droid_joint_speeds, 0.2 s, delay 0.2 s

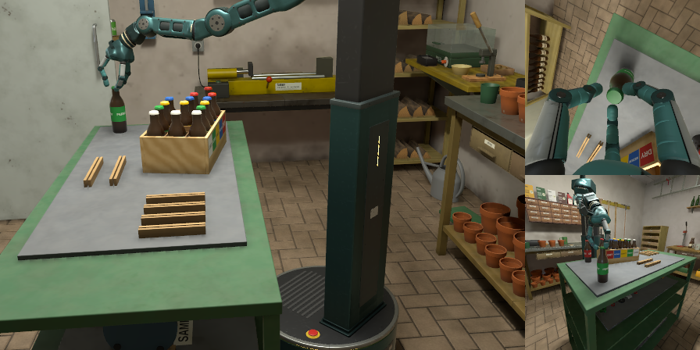R joints -30 61 33 18 -39 158, 684 378 1046, 22 20 -96, -70 -65 -29, 36, tips 0 -26 152, 23 13 152, -23 13 152. Torso joints 761. Base. Camera -983 1428 1422, 63 -69 -36, -74 -67 -1

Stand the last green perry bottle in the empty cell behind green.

[0.00, 0.02, -0.07, 0.02, 0.04, -0.02, 0.96, 0.000, 0.032, -0.012, -0.025, -0.015, -0.020, 0.027, -0.015, -0.020, 0.000, 0.000, 0.000, 0.00]
